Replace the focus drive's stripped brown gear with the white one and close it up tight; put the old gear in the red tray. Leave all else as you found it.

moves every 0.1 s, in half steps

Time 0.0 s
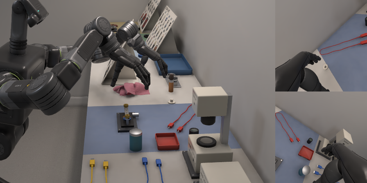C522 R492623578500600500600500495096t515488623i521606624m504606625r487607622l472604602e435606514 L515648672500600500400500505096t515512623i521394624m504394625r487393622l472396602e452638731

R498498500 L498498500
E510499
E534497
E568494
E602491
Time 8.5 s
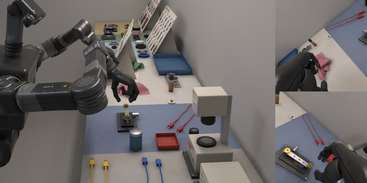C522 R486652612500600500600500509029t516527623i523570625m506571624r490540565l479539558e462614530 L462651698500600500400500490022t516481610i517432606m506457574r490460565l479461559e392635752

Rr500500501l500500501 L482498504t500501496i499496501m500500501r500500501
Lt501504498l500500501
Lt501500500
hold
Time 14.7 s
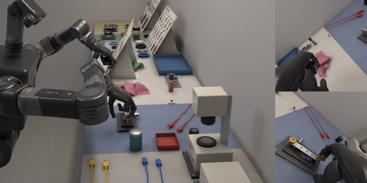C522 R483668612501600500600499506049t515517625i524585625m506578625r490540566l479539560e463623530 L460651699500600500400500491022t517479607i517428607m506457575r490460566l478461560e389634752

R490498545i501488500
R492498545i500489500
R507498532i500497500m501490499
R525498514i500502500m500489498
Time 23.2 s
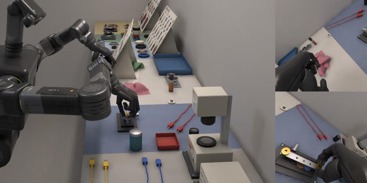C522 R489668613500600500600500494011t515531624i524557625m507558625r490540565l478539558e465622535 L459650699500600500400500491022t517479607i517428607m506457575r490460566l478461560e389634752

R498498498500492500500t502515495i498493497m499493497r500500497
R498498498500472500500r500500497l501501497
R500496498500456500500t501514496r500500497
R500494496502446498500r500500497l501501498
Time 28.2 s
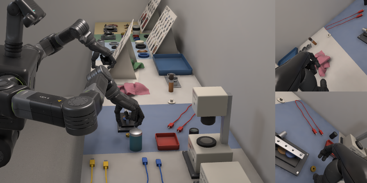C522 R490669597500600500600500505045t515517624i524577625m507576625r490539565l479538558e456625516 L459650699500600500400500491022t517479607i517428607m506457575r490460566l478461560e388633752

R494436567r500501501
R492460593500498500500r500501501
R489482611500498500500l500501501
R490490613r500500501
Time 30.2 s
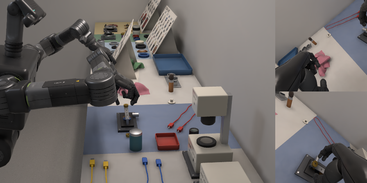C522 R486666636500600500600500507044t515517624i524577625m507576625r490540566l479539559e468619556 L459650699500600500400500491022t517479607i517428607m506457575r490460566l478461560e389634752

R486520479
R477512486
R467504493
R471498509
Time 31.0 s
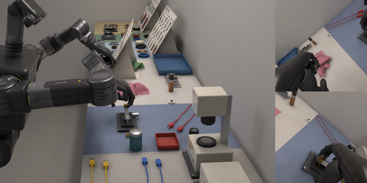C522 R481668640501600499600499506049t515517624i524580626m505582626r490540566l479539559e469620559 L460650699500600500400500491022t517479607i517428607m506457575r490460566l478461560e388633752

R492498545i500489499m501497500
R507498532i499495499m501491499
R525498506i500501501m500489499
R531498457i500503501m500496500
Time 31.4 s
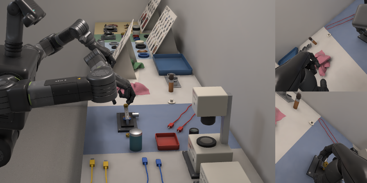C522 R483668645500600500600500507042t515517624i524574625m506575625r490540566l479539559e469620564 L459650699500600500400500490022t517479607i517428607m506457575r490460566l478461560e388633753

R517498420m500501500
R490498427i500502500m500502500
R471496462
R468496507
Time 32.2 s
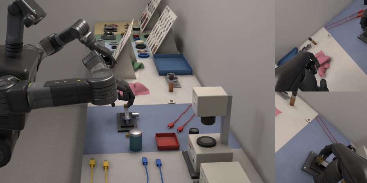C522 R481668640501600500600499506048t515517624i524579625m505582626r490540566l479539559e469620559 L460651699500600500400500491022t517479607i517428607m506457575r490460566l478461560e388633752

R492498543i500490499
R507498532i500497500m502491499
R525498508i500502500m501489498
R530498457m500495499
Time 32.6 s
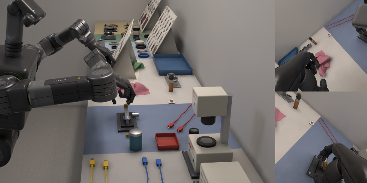C522 R483668645500600500600500507042t515517624i524575625m507575625r490540566l479539559e469620565 L459650699500600500400500490022t517479607i517428607m506457575r490460566l478461560e388633753

R517500420m499500500
R490498425
R471498462m500502500
R468496507
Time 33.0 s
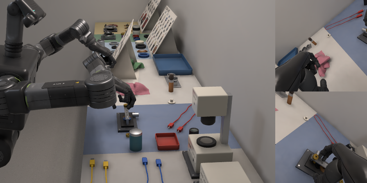C522 R482668634500600500600499507044t515517624i524577625m506576625r490540566l479539559e468620553 L459650699500600500400500491022t517479607i517428607m506457575r490460566l478461560e389634752

R480498530
R487498541i500498500
R490498547i501493500
R490498545i501489500
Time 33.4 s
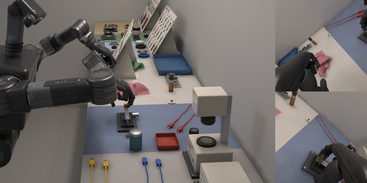C522 R481668639501600500600499506049t515517624i524583625m505579625r490540566l479539559e469619559 L460651699500600500400500491022t517479607i517428607m506457575r490460566l478461560e388633752

R492496543i500489500m501497500
R507498532i500496500m502491499
R525498508i500501500m501489499e502512500
R531498457i500503500
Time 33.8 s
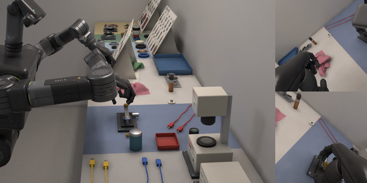C522 R483668645500600500600500507042t515517624i524574625m507575625r490540566l479539559e469620565 L459650699500600500400500490022t517479607i517428607m506457575r490460566l478461560e388633753

R517498418m499500500
R492498424
R471498462m500502500
R468498507
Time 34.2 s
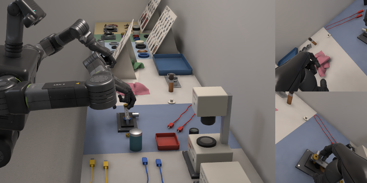C522 R482668634500600500600499507044t515517624i524576625m506576625r490540566l479539559e468621553 L459650699500600500400500491022t517479607i517428607m506457575r490460566l478461560e389634752

R478498530
R489498541
R490498547
R490498547i502489499
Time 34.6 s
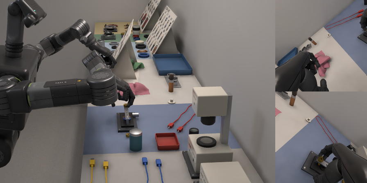C522 R481668640501600500600499506049t515517624i524580626m505582626r490540566l479539559e469620559 L460651699500600500400500491022t517479607i517428607m506457575r490460566l478461560e389634752

R492498545i500490499
R507498532i500496500m501491499
R523498514i500501501m500490499
R528498500m500497500
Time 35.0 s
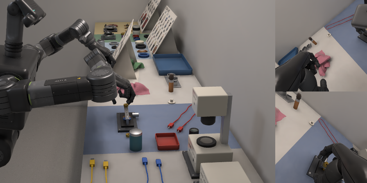C522 R483668646500600500600500507043t515517624i524575626m506575625r490540566l479539559e469620565 L459650699500600500400500490022t517479607i517428607m506457575r490460566l478461560e388634753

Ri500502500m500501500
hold
hold
hold
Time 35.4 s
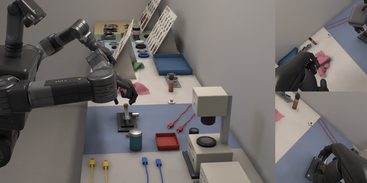C522 R484668645500600500600500507044t515517624i524576625m506576625r490540566l479539559e469620564 L459650699500600500400500491022t517479607i517428607m506457575r490460566l478461560e389634752

R500496456
R499496420
R487496421
R471498462
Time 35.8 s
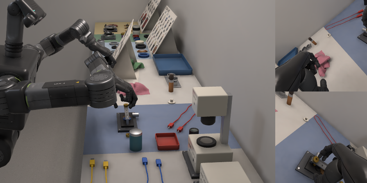C522 R483668634500600500600500507044t515517624i524576625m506576625r490540566l479539559e468620554 L459650699500600500400500491022t517479607i517428607m506457575r490460566l478461560e389634752

R470498507
R480498528
R487498541
R488498545i501493499
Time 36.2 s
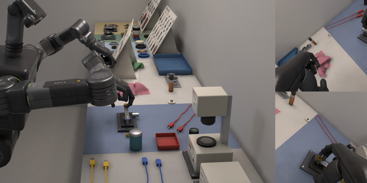C522 R481668638501600500600499506049t515517624i524584626m506578625r490540566l479539559e469619557 L460651699500600500400500491022t517479607i517428607m506457575r490460566l478461560e389634752

R490498545i501488499
R494496543i500489499
R509498531i500496500m502490499
R525498508i500502500m501488498
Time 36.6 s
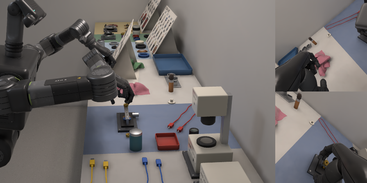C522 R481668646500600500600500507043t515517624i524573625m507577625r490540566l479539559e469619565 L459650699500600500400500490022t517479607i517428607m506457575r490460566l478461560e388634753

R529498457m500495499
R515498420m499500500
R492498424i499501501m500503501
R473498462
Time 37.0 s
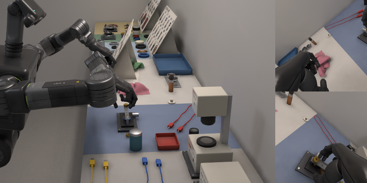C522 R484668635500600500600500507043t515517624i524576625m506575625r490540566l479539559e468619554 L459650699500600500400500491022t517479607i517428607m506457575r490460566l478461560e389634752

R470498507m500501500
R480498530
R487498541
R488496545i502494499
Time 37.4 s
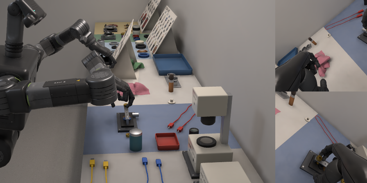C522 R481668638501600500600499506049t515517624i523585626m506577625r490540566l479539559e469619558 L460651699500600500400500491022t517479607i517428607m506457575r490460566l478461560e389634752

R490496545i502489499e502508542
R492496543i501489499
R507498532i500495500m502491499
R525498508i500501500m501489498
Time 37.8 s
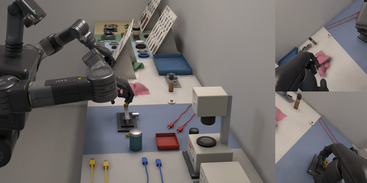C522 R481668646500600500600500507043t515517624i524573625m507577625r490540566l479539559e469620565 L459650699500600500400500490022t517479607i517428607m506457575r490460566l478461560e388634753

R531500457m500495499
R517500420i500503500m499500500
R490500425
R471496462
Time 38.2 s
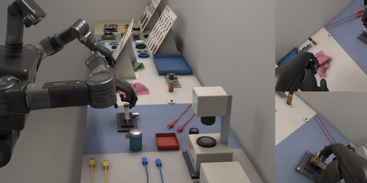C522 R484668635500600500600500507043t515517624i524576625m506575625r490540566l479539559e468620554 L459650699500600500400500491022t517479607i517428607m506457575r490460566l478461560e389634752

R468496507m500501500
R480498530
R487498541i500497500
R490498545i501492500
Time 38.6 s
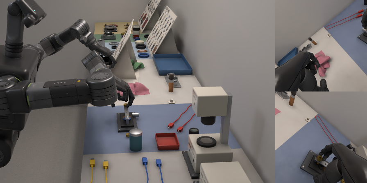C522 R481668638501600500600499506048t515517624i524585626m505577625r490540566l479539559e469620558 L460651699500600500400500491022t517479607i517428607m506457575r490460566l478461560e389634752

R490498543i501488499
R494498543i500489499
R507498532i500496500m502491499
R525498508i500502500m502489498
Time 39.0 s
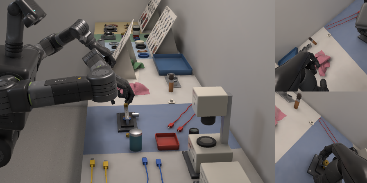C522 R481668645500600500600500507043t515517624i524573625m506577625r490540566l479539559e469619565 L459650699500600500400500490022t517479607i517428607m506457575r490460566l478461560e388634753

R529498459
R517498420i500503500m500500501
R492498424m499502501
R471498460
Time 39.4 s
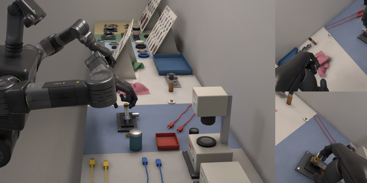C522 R483668634500600500600500507044t515517624i524576625m506576626r490540566l479539559e468620554 L459650699500600500400500491022t517479607i517428607m506457575r490460566l478461560e389634752

R468496507
R480496530
R489498541i500497500
R490498547i501493500
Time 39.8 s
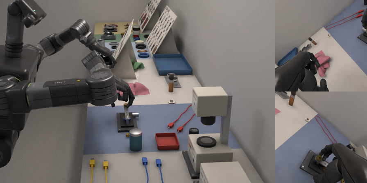C522 R481668638500600500600500506048t515517624i523585625m506577626r490540566l479539559e469619557 L460651699500600500400500491022t517479607i517428607m506457575r490460566l478461560e389634752

R490498545i501489500
R493496541i500489499
R510498523i500497500m502490499
R530498499i500501500m500490498
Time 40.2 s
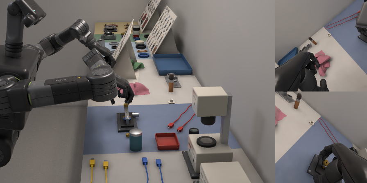C522 R481668645500600500600500507043t515517624i524573625m507576626r490540566l479539559e469619564 L459650699500600500400500490022t517479607i517428607m506457575r490460566l478461560e388634753

R537500481i500503500m500496499
R528500474502502500500m500501500
R516500475502514500500
R510500477500528500500
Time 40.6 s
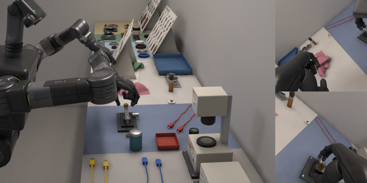C522 R487668641500600501600500502043t515517624i524576625m507576625r490540566l479539559e469619560 L459650699500600500400500491022t517479607i517428607m506457575r490460566l478461560e389634752

R503500486500526500500
hold
hold
hold
Rt500503500i500498500m500497500
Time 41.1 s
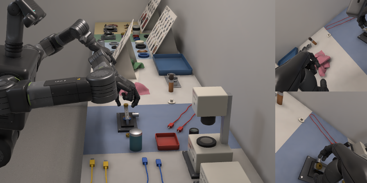C522 R487668640500600500600500493044t515517624i524576625m507576625r490540566l479539559e469619562 L459650699500600500400500491022t517479607i517428607m506457575r490460566l478461560e389634752

Rt500505500i500496500m500495500
Ri500496500m500495500
Rt500504500i500496500m500495500
Rt500503500i500496500m500495500
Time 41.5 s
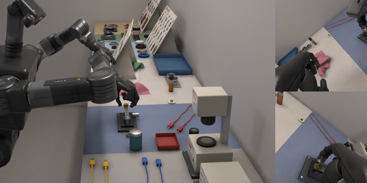C522 R487668640500600500600500493034t515522624i524572625m507570625r490540566l479539559e469619562 L459650699500600500400500491022t517479607i517428607m506457575r490460566l478461560e389634752

Rt500503500i500496500m500495500
Rt500503500i500496500m500495500
Rt500503500i500496500m500495500
Rt500504500i500496500m500495500
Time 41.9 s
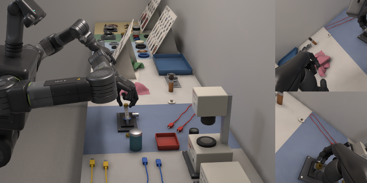C522 R487668640500600500600500493025t515526624i524566625m507564625r490540566l479539559e469619562 L459650699500600500400500491022t517479607i517428607m506457575r490460566l478461560e389634752

Rt500504500i500496500m500495500
Rt500504500i500496500m500495500
Rt500504500i500496500m500495500
Rt500504500i500496500m500495500
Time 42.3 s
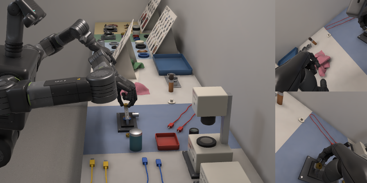C522 R487668640500600500600500493015t515530624i524562625m507559626r490540566l479539559e469619562 L459650699500600500400500491022t517479607i517428607m506457575r490460566l478461560e389634752

Rt500499500i500496500m500500499
Ri500496500
Ri500495500
Rt500506499i499499499m499496499
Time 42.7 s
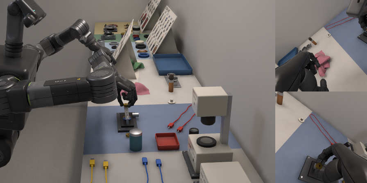C522 R487668640500600500600500493015t515529624i524558626m507559625r490540566l479539559e469619562 L459650699500600500400500491022t517479607i517428607m506457575r490460566l478461560e389634752

Rt501513497i499496498m499493498r500500498l500500498
R498498498500496500500t501516496i498495497m499492497r500500497l501500497
R500496498500480500500t501514496i499494498r500500497
R500494498500462500500r500500497l501501497e499506468
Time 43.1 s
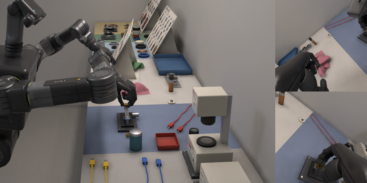C522 R487668640500600500600500497011t516532624i523558625m506557625r490540563l479539557e469619561 L459650699500600500400500491022t517479607i517428607m506457575r490460566l478461560e389634752

R500494496500450500500t500513496i499493498m500493497r500500497
R500494496500448500500r500500497l500500498
R500496498500456500500r500500497l500500498
R498494498500466500500t500514496m500492497l500500498
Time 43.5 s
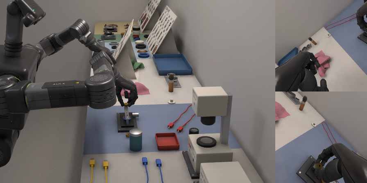C522 R487668640500600500596500528011t516532624i524558625m506557625r490540560l479540554e468620553 L459650699500600500400500491022t517479607i517428607m506457575r490460566l478461560e389633752

R498494498502478500500t500516495i498492497m500491496r500501497l500501498
R498494498502486500500t500514496i499494498m500492497l500501498
R498490498500498500500t500513496
R498482498500510500500r499501499l500501499
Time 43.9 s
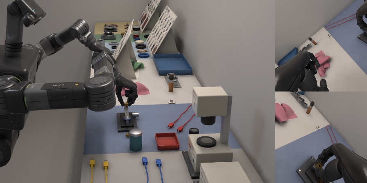C522 R487667639500600500592500538011t515532624i524557625m507557626r491541557l479541552e468621550 L459650699500600500400500491022t517479607i517428607m506457575r490460566l478461560e389633752

R498472498500524500500m499492496
R498468498500532500500
R498474498500526500500r500502499
hold
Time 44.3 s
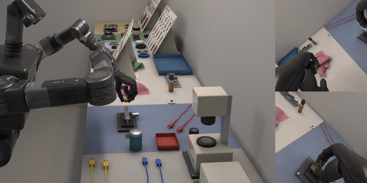C522 R487662640500600500597500523011t515531624i524557625m506557625r490542557l478542551e468617554 L459650699500600500400500491022t517479607i517428607m506457575r490460566l478461560e388633752

hold
hold
hold
hold
R479498494
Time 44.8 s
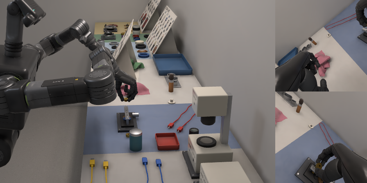C522 R487662640500600500598500522011t515531624i524557625m506557625r490543556l478542551e468617554 L459650699500600500400500491022t517479607i517428607m506457575r490460566l478461560e389633752

R459498489500502500500
R434498484500506500500
R422498483500510500500
R416504481500512500500
